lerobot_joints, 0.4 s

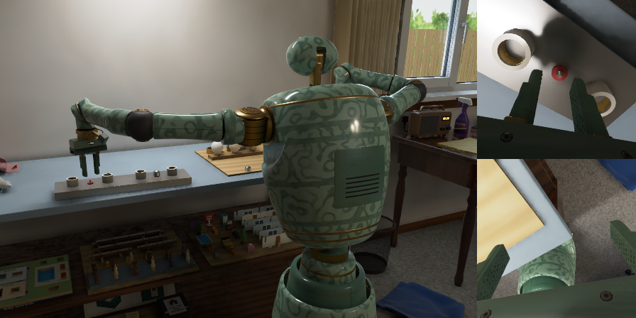R joints 138 72 -106 112 -118 124 16, 459 -369 171, 0 1 -100, -33 -94 -1, 110. L joints 116 79 -100 57 128 -111 32, 463 677 72, 0 0 -100, -31 95 0, 32. Torso joints 187. Base. Camera -986 778 522, 87 -40 -28, -41 -91 1
{"right_j1.pos": 137.9, "right_j2.pos": 72.3, "right_j3.pos": -105.9, "right_j4.pos": 112.3, "right_j5.pos": -118.5, "right_j6.pos": 124.2, "right_j7.pos": 16.2, "right_grip.pos": 100, "left_j1.pos": 115.8, "left_j2.pos": 78.9, "left_j3.pos": -99.9, "left_j4.pos": 57.0, "left_j5.pos": 127.6, "left_j6.pos": -110.6, "left_j7.pos": 32.0, "left_grip.pos": 29, "t1.pos": 187.4, "forward.pos": 0.0, "left.pos": 0.0, "turn_left.pos": 0.0}

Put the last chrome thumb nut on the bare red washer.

{"right_j1.pos": 137.9, "right_j2.pos": 72.3, "right_j3.pos": -105.9, "right_j4.pos": 112.4, "right_j5.pos": -118.5, "right_j6.pos": 124.2, "right_j7.pos": 16.2, "right_grip.pos": 100, "left_j1.pos": 121.3, "left_j2.pos": 84.0, "left_j3.pos": -97.2, "left_j4.pos": 80.6, "left_j5.pos": 132.6, "left_j6.pos": -122.4, "left_j7.pos": 57.0, "left_grip.pos": 39, "t1.pos": 187.4, "forward.pos": 0.0, "left.pos": -0.1, "turn_left.pos": 0.0}
